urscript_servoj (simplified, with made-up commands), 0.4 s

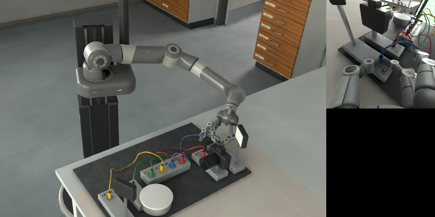R joints -96 92 -64 52 -144 -87 38, 474 536 71, 70 -52 -49, -57 -82 6, 8, tips 0 -17 175, 30 95 176, 0 15 178, -30 95 176. Torso joints 890. Base. Camera 1839 -154 1285, -79 23 -57, 25 97 4
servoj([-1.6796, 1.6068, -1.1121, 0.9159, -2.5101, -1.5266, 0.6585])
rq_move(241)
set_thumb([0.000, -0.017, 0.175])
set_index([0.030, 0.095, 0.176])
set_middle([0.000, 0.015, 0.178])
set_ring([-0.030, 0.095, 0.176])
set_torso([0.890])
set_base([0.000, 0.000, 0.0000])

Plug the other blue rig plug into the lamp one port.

servoj([-1.6778, 1.6114, -1.1101, 0.9142, -2.5082, -1.5240, 0.6593])
rq_move(255)
set_thumb([0.000, 0.003, 0.167])
set_index([0.030, 0.094, 0.176])
set_middle([0.000, -0.014, 0.163])
set_base([0.000, 0.000, 0.0002])
